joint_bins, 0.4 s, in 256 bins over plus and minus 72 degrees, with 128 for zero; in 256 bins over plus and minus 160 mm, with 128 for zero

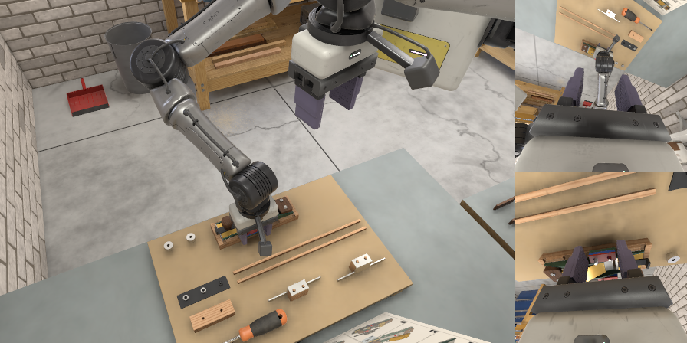R joints 63 33 -99 104 62 -74 22, 430 -119 71, 0 0 -100, 82 -57 0, 48. L joints 118 17 -95 101 117 -89 -29, 439 -1 502, 0 0 -100, 93 -36 0, 52. Torso joints 463. Base. Camera 807 115 808, -56 -33 -76, -52 86 0

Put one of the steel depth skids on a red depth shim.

130 115 132 118 132 123 129 153 128 128 128 128 128 128 128 141 128 128 128 128
